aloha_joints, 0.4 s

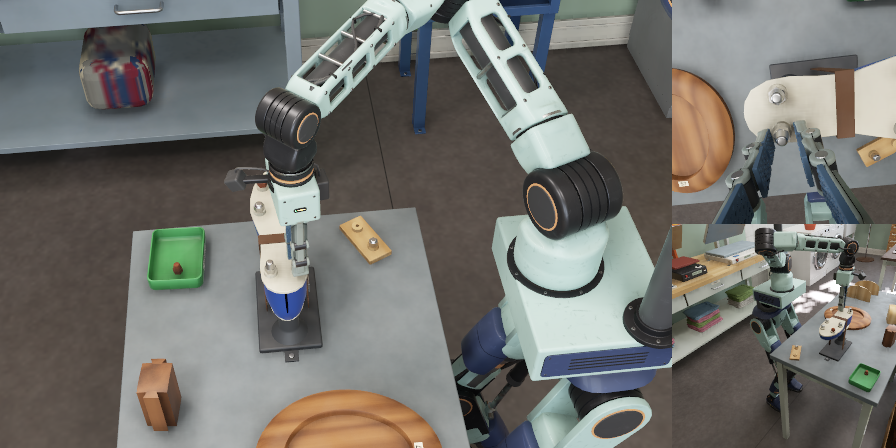R joints 70 59 95 117 -60 81 -142, 432 -45 224, 1 0 -100, 15 -99 0, 25. Torso joints 381. Base. Camera 447 863 1267, -6 -68 -73, -99 10 -2
[1.218, 1.031, 1.667, 2.044, -1.051, 1.406, -2.482, 0.18, 0.381, 0.000, 0.000, 0.000]

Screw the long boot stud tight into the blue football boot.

[1.217, 1.029, 1.665, 2.046, -1.053, 1.407, -2.486, 0.08, 0.381, 0.000, 0.000, 0.000]
